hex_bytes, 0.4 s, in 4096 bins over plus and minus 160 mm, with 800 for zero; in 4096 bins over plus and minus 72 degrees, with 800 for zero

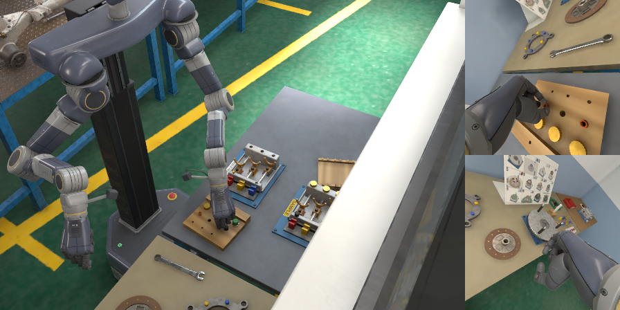R -415 1137 723, 0 100 0, 8 0 -100, 10, tips 18 29 106, 18 65 108, 6 43 74, -10 40 66, -21 39 59. L -69 1324 978, 0 100 0, -19 0 98, 0, tips 15 -35 124, 16 -57 126, 7 -44 73, -10 -40 65, -22 -39 59. Base. Camera 1358, -1 71 70, 100 2 0

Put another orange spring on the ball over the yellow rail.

800800800800800800E438008008008008008008008008008008008008008008007E3821651800800800FFF7F58118087FA7EE80E8007FE7DE8018007DD8077F97EF800800800
